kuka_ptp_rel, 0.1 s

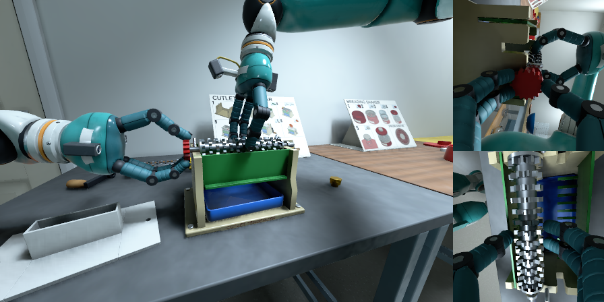R joints 92 101 -74 126 117 -77 75, 343 -291 139, -5 24 -97, 85 -50 -17, 34, tips 0 -26 145, 12 25 147, -12 25 146. L joints 61 3 -23 69 -76 83 -70, 400 -191 131, -50 -86 -12, -6 -11 99, 28, tips 0 22 145, 12 -24 146, -12 -23 146. Torso joints 468. Base. Head -46 14. Camera 173 -67 188, 68 -70 -24, -72 -70 0

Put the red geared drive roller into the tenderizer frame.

R: PTP_REL {A1 0.37, A2 0.23, A3 0.40, A4 -0.36, A5 0.58, A6 -0.77, A7 -0.25}
R: GRIP(41.7)
R: SET_thumb({thumb_x 0.0, thumb_y -2.4, thumb_z 0.0})
R: SET_index({index_x 0.0, index_y 2.2, index_z 0.1})
R: SET_middle({middle_x 0.0, middle_y 2.1, middle_z 0.1})
L: PTP_REL {A1 -0.38, A2 -0.08, A3 -0.02, A4 -0.32, A5 0.14, A6 0.03, A7 -0.69}
L: GRIP(13.4)
